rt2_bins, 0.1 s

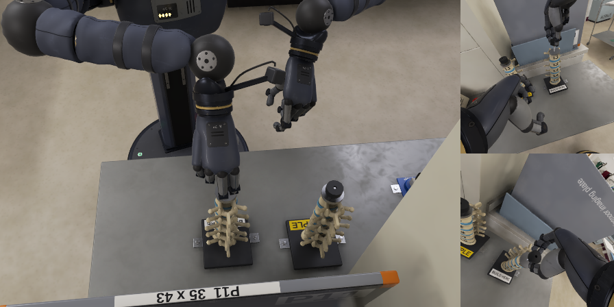R 646 -49 276, 0 0 -100, 97 -24 0, 24, tips 15 27 124, 24 65 125, 6 66 125, -10 43 56, -22 41 51. L 500 103 226, -7 -41 -91, -98 18 0, 31, tips 16 -15 108, 16 -79 108, 6 -44 74, -10 -40 66, -21 -39 59. Base. Camera 1014 -174 926, -53 19 -82, 33 94 1

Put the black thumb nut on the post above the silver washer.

0 128 128 127 128 128 128 231 128 128 128 128 128 128 128 128 128 128 128 128 128 128 128 128 128 128 128 128 128 172 128 128 128 128 128 128 128 128 128 128 128 128 128 128 128 128 128 128
